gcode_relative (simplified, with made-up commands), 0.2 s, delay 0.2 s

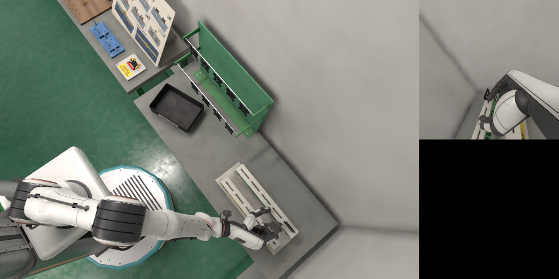R 625 -505 120, 90 -6 -42, -6 -100 3, 28, tips 22 33 176, 22 101 178, 9 62 105, -14 56 92, -30 55 83. Base. Camera 434 -340 1186, 18 22 -96, 79 -61 0

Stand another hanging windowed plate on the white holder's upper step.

G91 G1 X4.2 Y45.0 Z11.5 A-0.1 B0.2 C0.0 S27.7
